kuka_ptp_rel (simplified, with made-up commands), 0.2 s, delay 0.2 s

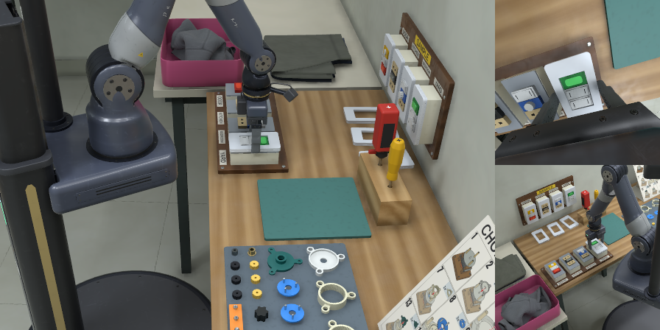R joints 9 36 115 0 30 15, 380 -53 68, -1 0 -100, -40 -91 0, 75. Torso joints 532. Base. Camera -271 -1237 943, 38 72 -58, 89 -46 2

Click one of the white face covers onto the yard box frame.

PTP_REL {A1 -0.06, A2 0.88, A3 0.04, A4 -0.03, A5 -0.90, A6 0.10}
GRIP(64.7)
